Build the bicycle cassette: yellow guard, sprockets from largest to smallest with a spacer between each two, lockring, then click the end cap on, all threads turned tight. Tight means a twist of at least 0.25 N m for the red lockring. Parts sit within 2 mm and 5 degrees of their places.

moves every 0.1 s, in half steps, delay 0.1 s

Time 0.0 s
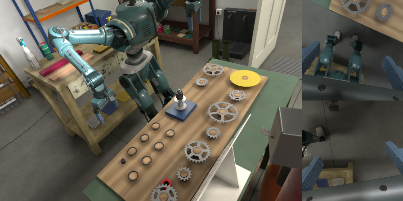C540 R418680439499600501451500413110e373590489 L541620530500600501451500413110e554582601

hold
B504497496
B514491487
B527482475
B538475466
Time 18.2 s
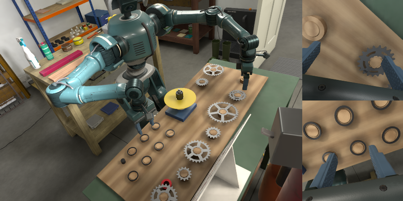C540 R464672398500600500425500434057e389616406 L589680467500600500475500403108e566615537

B500462501
B501461501
B501462500
B500462500
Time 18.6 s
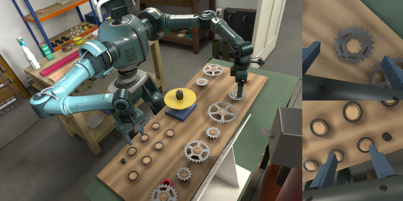C540 R454672385500600500425500434057e379616392 L579680454500600500475500403108e555615524

B500462501
B500463501
B501465500
B501466500
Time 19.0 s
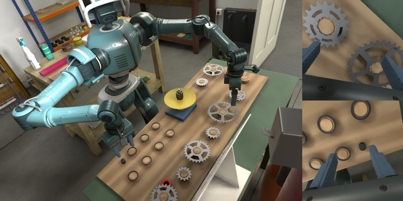C540 R444672373500600500425500434057e369616380 L569680442500600500475500403108e545615512

B500468501
B500470501
B500473500
B500476500
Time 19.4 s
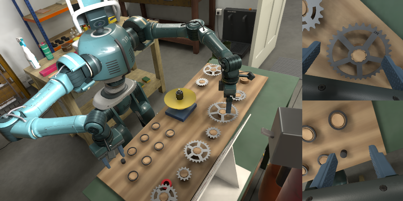C540 R436672362500600500425500434057e361616369 L561680432500600500475500403108e537615502

B500479501
B500482501
B500486500
B501490500
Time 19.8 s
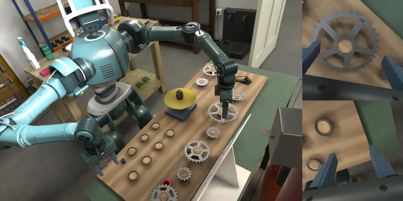C540 R431672356500600500425500434057e356616363 L556680426500600500475500403108e532615496

B501493500
hold
hold
hold
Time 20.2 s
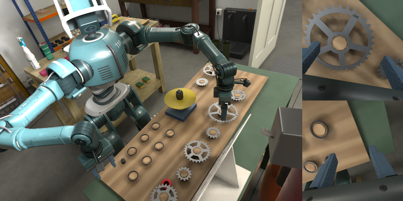C540 R430672355500600500425500434057e355616362 L555680424500600500475500403108e531615494

hold
hold
R506504513 L499514502
R516508528 L499528502
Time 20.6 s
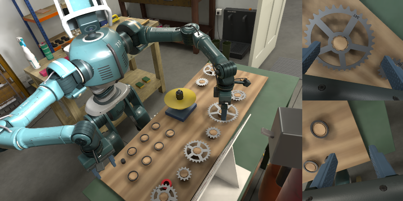C540 R431673356500600500425500434057e356616361 L555681424500600500475500403108e531616495

R529516553500498500500 L501538503500502500500
R539524573 L501540503
R546528589 L499530502
R549528593500498500500 L499516502500500500482
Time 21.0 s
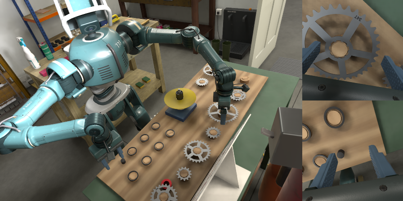C540 R439677371500600500426500433057e365617358 L555689425500600500475500403108e531620494

R546532589e573504481 L500506500
R542534577
R528532550
R512528526503498499500
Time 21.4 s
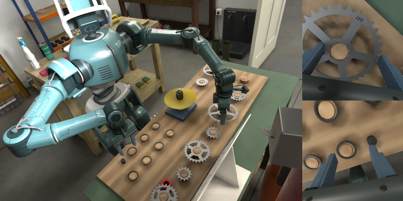C540 R447685387500600500426499432057e379619356 L555689425500600500475500403095e531620494

R504514509 L498500499500500500493
L498498499
L497486501
L496466502
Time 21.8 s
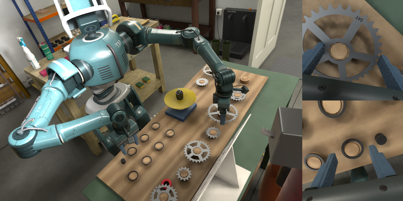C540 R447686388500600500427500432057e380620356 L554688425500600500475500403094e531619495

R500500500 L484440507500496500500
L469418512500492500500
L455406517500490500500
L445408520500490500500
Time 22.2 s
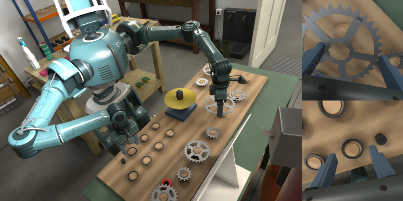C540 R447686388500600500427500432057e380620356 L548672427500600499479499402094e532611500

L432418524501488503500
L419432528501486503500
L408450535502486504500e501466533
L403468536501488506500e500472531
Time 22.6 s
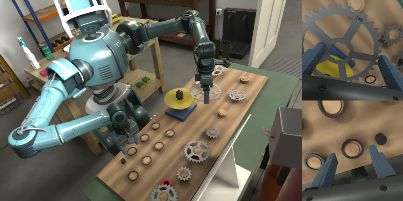C540 R447686388500600501427500432057e380620356 L531658433499600500489500401094e533602508

L401484535500488507500
L407496532500488507500
L429508524502492508500
L453520516501496510500
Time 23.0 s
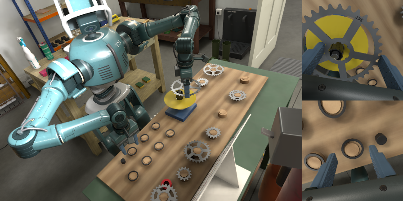C540 R447686388500600500427500432057e380620356 L512656440495600500497500400094e533600512

L475530506501498510500
L492534502501498510500
L498522499500500507500
L500510500
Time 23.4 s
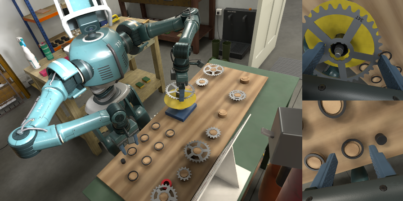C540 R447686388500600500427500432057e380620356 L509662441488599500498500400094e534604513

hold
L500500500
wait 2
R500514500 L497504501
R500526500 L496506502
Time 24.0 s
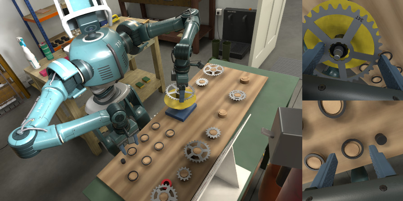C540 R447686388500600500427500432057e380620356 L509662441488599500498500400094e534605513

R500528500 L496508502
R500524500 L497506501
R499514502 L496504500
R500504500498500499481 L493502500
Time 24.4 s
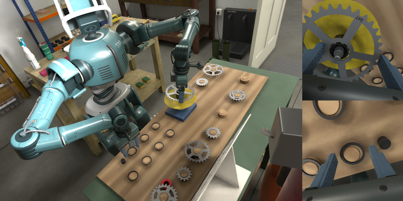C540 R447692388500600500427500432057e381622356 L508664441488599500498500400094e534605513

L494502501501500494500
L497504501500500488500
L498504499499500486500
L498502499499498486500
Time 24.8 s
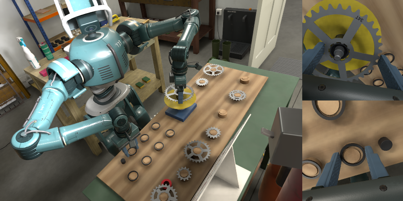C540 R447692388500600500427500432043e381622356 L508665441494600500498500400094e534604512

hold
R500500500500500500493 L498498499499500497500
R500500500500500500504
hold
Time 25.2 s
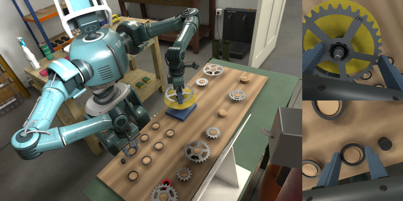C540 R447692388500600500427500432043e381622356 L508665441500600500498500400094e534603511

hold
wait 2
L498510499e500498500
L500520500
L501530498
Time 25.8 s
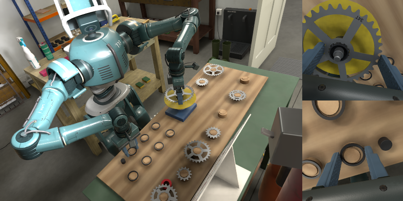C540 R447692388500600500427500432043e381622356 L508667441500600500498500400094e534603511

L500534500
L500524500
L500510500500500500510
L500504500500500500508
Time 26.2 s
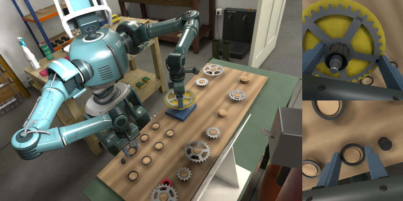C540 R447692388500600500427500432043e381622356 L508672441500600500498500400097e534606510

hold
L500500500
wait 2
R500498500
R502486504
R508472510 L500498500
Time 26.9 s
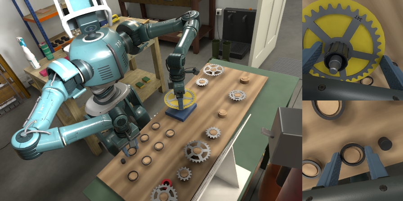C540 R447692388500600500427500432043e381622356 L508672441500600500498500400102e534606510

R528458527 L500486500
R549450546 L500468500
R563452562502500501500e594478504 L502444501
R570456569e604478510 L501428503
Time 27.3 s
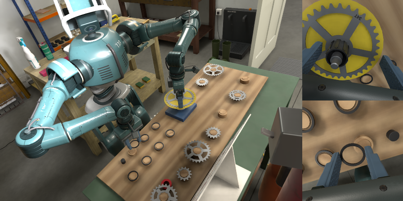C540 R455682395500600500427500432043e394618356 L508667441500600500498500400102e533603511

R574456571e607478521 L506438509e496478507
R575456572 L515460518e499482525
R575458572 L532486540500504500500e501492548
R574458571 L547502562500506500497
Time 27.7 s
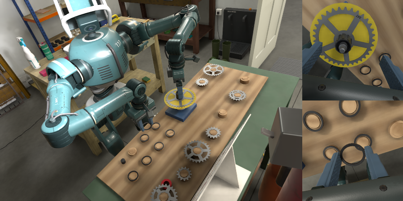C540 R471673411500600500427500432043e417614362 L510656444500600500498500400102e533599517

R574456571 L559516576500506500500
R574456574 L564526584500506500500
R574458571 L567530586501506498500
R574462571 L567532586503506499500
